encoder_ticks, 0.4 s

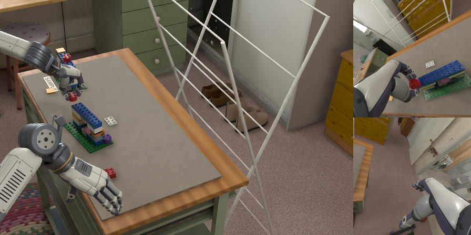R joints 94 30 -69 94 -118 95 -123, 615 -107 295, 0 0 -100, 100 0 0, 96, tips 15 -12 123, 21 106 124, 4 106 125, -13 107 122, -28 104 102. L joints 79 102 -77 127 56 -83 80, 397 513 156, 0 0 -100, -62 -78 -1, 27, tips 15 -25 124, 24 -67 125, 6 -66 126, -10 -41 61, -21 -40 55. Torso joints 693. Base. Camera 855 -947 1214, -5 79 -61, 100 9 4
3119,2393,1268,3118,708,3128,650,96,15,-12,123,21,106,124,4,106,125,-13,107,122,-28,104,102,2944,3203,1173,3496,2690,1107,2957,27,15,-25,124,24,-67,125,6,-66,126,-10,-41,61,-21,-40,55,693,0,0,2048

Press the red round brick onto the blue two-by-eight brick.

3119,2393,1268,3120,709,3129,652,96,15,-12,123,21,106,124,4,106,125,-13,107,122,-28,104,102,2937,3043,1204,3433,2670,926,3131,12,16,-30,123,23,-65,124,6,-63,125,-10,-41,61,-21,-40,56,693,0,0,2048
